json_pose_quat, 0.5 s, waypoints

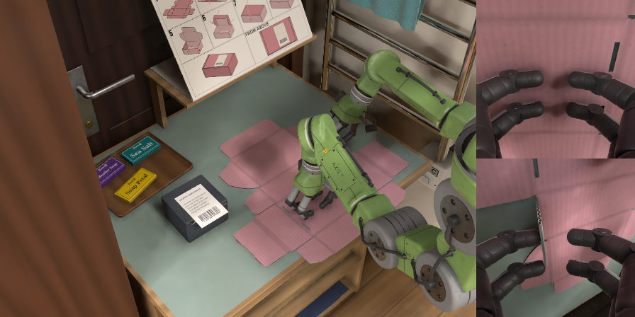R 637 -79 51, 21 45 -87, 0 89 46, 23, tips 18 -20 131, 18 19 131, -18 19 131, -18 -19 131. L 528 76 0, 1 0 -100, 1 100 0, 22, tips 18 18 131, 18 -19 130, -18 -19 131, -18 19 131. Base. Camera -138 783 1140, 57 -42 -71, -62 -78 -4
{"right": {"position": [0.637, -0.079, 0.051], "rotation": [0.104, 0.026, 0.966, 0.235], "gripper": 0.023, "thumb": [0.018, -0.020, 0.131], "index": [0.018, 0.019, 0.131], "middle": [-0.018, 0.019, 0.131], "ring": [-0.018, -0.019, 0.131]}, "left": {"position": [0.528, 0.076, 0.000], "rotation": [0.004, 0.007, 1.000, 0.001], "gripper": 0.022, "thumb": [0.018, 0.018, 0.131], "index": [0.018, -0.019, 0.130], "middle": [-0.018, -0.019, 0.131], "ring": [-0.018, 0.019, 0.131]}, "base": [0.000, 0.000, 0.000]}

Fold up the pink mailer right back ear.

{"right": {"position": [0.639, -0.004, 0.016], "rotation": [0.104, 0.012, 0.989, 0.109], "gripper": 0.021, "thumb": [0.018, -0.018, 0.130], "ring": [-0.018, -0.020, 0.131]}, "left": {"position": [0.525, 0.076, -0.013], "rotation": [0.000, 0.007, 1.000, 0.000], "gripper": 0.034, "thumb": [0.019, 0.023, 0.135], "index": [0.018, -0.026, 0.134], "middle": [-0.018, -0.023, 0.133], "ring": [-0.018, 0.023, 0.134]}}
